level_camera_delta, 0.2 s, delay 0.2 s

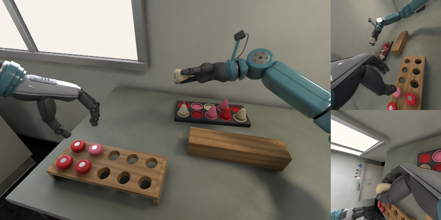R 46 208 441, -92 -9 -39, -36 62 70, 32, tips 15 21 124, 22 67 125, 4 69 125. L -200 254 266, 14 99 -4, -79 8 -61, 45, tips 16 -16 125, 24 -76 125, 7 -77 125. Base. Head -16 38. Camera 442, 0 61 79, 100 0 0

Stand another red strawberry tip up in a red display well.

R523513518523489477485t501515497i499490497m500495498 L481559476506510515501t500500500i500500500m500500500 B500500500 E499499
